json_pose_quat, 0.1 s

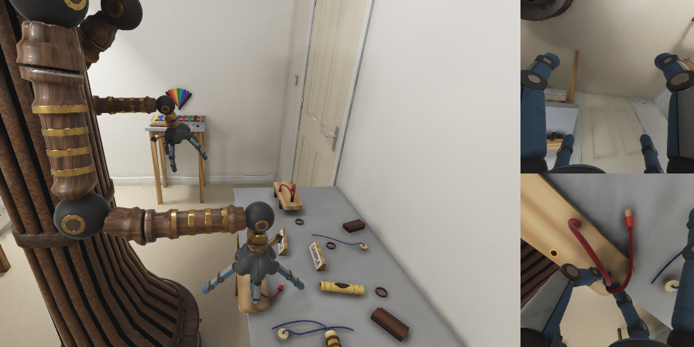R 496 -318 47, 0 0 -100, -6 -100 0, 20, tips 0 -19 179, 146 0 158, 0 20 179, -146 0 158. L 239 424 190, 23 26 -94, -87 48 -8, 195, tips 0 110 179, 110 0 179, 0 -110 179, -110 0 179. Base. Camera 380 -902 757, 16 88 -45, 99 -15 6
{"right": {"position": [0.496, -0.318, 0.047], "rotation": [0.002, -1.000, 0.030, -0.002], "gripper": 0.020, "thumb": [0.000, -0.019, 0.179], "index": [0.146, 0.000, 0.158], "middle": [0.000, 0.020, 0.179], "ring": [-0.146, 0.000, 0.158]}, "left": {"position": [0.239, 0.424, 0.190], "rotation": [0.166, -0.505, 0.845, 0.052], "gripper": 0.195, "thumb": [0.000, 0.110, 0.179], "index": [0.110, 0.000, 0.179], "middle": [0.000, -0.110, 0.179], "ring": [-0.110, 0.000, 0.179]}, "base": [0.000, 0.000, 0.000]}

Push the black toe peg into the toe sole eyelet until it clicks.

{"right": {"position": [0.496, -0.317, 0.046], "rotation": [0.002, -1.000, 0.030, -0.003], "gripper": 0.011, "thumb": [0.000, -0.015, 0.179], "index": [0.146, 0.000, 0.157], "middle": [0.000, 0.016, 0.179]}, "left": {"position": [0.240, 0.424, 0.190]}}
